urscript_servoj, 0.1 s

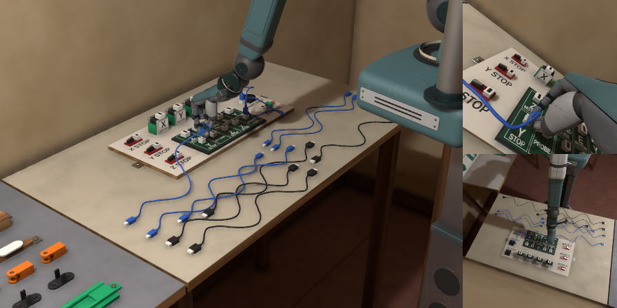R joints -19 64 99 -22 12, 605 216 55, 0 14 -99, 99 17 2, 1, tips 17 35 125, 16 57 125, 7 45 63. Torso joints 836. Base. Camera -655 1175 867, 67 -56 -49, -64 -76 -1
servoj([-0.3386, 1.1194, 1.7207, -0.3758, 0.2166])
rq_move(252)
set_thumb([0.017, 0.035, 0.125])
set_index([0.016, 0.057, 0.125])
set_middle([0.007, 0.045, 0.063])
set_torso([0.836])
set_base([0.000, 0.000, 0.0000])

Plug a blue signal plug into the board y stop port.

servoj([-0.3389, 1.1358, 1.7035, -0.3745, 0.2098])
rq_move(255)
set_thumb([0.017, 0.049, 0.120])
set_index([0.018, 0.044, 0.120])
set_base([0.000, 0.000, 0.0004])
